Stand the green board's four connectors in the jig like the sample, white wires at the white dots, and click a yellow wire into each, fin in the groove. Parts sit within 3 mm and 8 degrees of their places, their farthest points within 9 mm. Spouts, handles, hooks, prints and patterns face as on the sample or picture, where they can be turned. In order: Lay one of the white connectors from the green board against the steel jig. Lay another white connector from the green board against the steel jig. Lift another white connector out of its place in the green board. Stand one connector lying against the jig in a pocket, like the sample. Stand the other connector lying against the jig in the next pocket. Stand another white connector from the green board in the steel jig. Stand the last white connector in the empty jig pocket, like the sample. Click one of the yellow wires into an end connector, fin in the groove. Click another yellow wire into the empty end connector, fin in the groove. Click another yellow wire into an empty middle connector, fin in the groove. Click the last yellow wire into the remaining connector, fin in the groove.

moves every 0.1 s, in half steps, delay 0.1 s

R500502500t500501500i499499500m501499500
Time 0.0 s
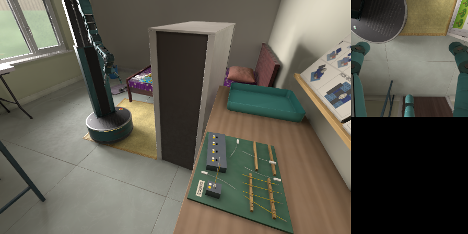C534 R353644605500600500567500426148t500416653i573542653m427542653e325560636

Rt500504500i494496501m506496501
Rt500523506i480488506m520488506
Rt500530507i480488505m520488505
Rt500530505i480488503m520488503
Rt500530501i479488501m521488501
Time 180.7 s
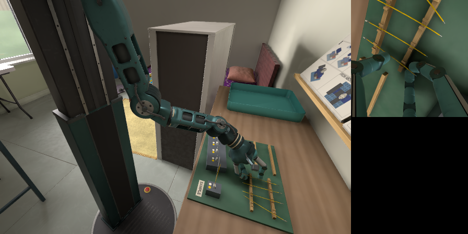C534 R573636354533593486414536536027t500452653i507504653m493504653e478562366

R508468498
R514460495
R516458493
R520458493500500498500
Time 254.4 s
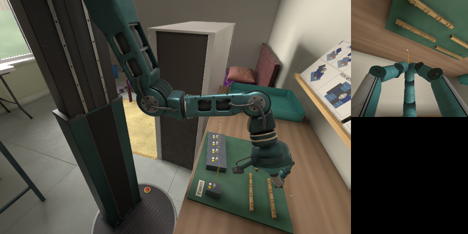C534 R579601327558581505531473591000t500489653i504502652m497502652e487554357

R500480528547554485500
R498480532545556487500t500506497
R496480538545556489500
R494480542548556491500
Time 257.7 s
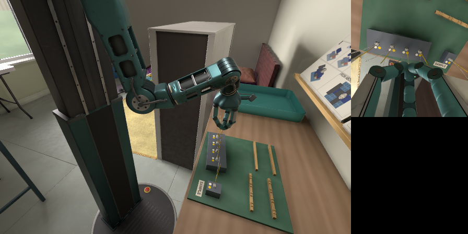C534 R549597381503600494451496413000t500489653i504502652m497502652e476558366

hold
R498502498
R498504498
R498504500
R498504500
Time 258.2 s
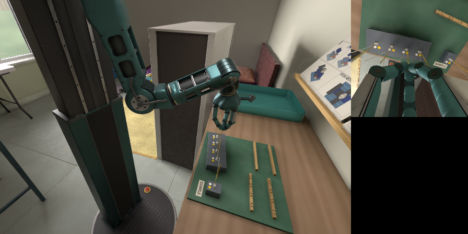C534 R549597381504600494451496413000t500489653i504502652m497502652e475558366

hold
R498504500
R500504500
R500506500
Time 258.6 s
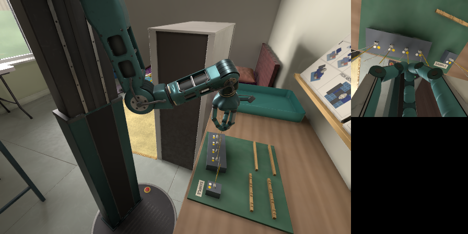C534 R549598381504600494451496413000t500489653i504502652m497502652e475558366

R502504500
hold
R500500500
hold
hold
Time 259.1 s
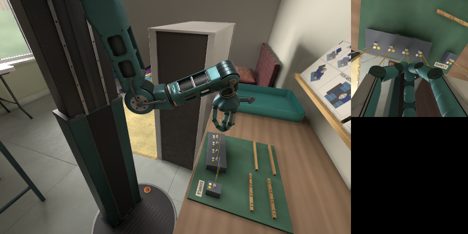C534 R549599381504600494451496413000t500489653i504502652m497502652e475558366

Rt500508496i490494493m509495494
R500504500i489494493m510494494
R500510502t500509496
R500512502
R500512500
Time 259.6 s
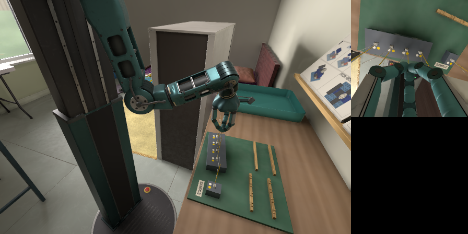C534 R549600381503600494451496413000t500489653i504502652m497502652e474558366

R500512500m510494493
R500512500
R500510500
hold
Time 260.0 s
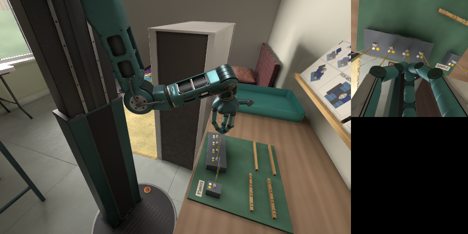C534 R549602381504600494451496413000t500490653i504502652m497502652e474558366

hold
hold
Ri488493492
hold
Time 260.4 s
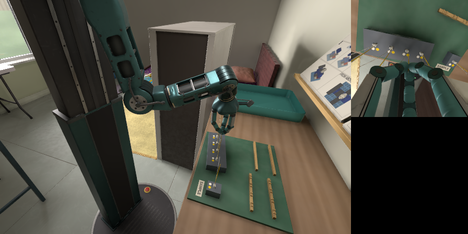C534 R549603381504600494451496413000t500490652i505503653m497501651e474558366

hold
Rt500496500i499499499m499500500
Rt500497499i503501500m497501500
Rt500497500
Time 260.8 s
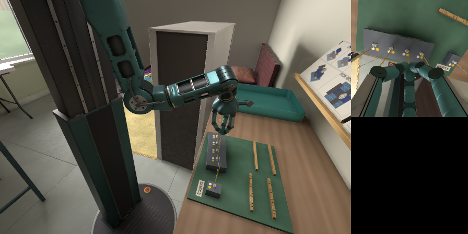C534 R549603381504600494451496413000t500491652i506504653m498501651e474558366

Rt500496500i503501500m497501500
R500500500t500498501i503501500m497501500
hold
Ri503501500m497502500
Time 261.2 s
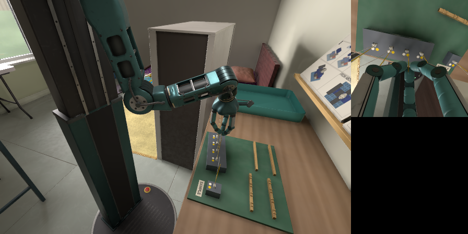C534 R549603381503600494451496413004t500486652i509505654m495503651e474558366

Rm496502501
Ri502501500m496502501
Rm496502502
Ri501500499m497502501
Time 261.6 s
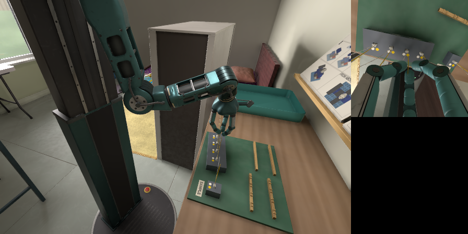C534 R549603381504600494451496413009t500486653i512507654m491505651e474558366

Ri500500499
R500496500t500498500i501501499m497501500
R498474500t500493500i506504500m493504500
R500450500t500487500i511506500m489506500
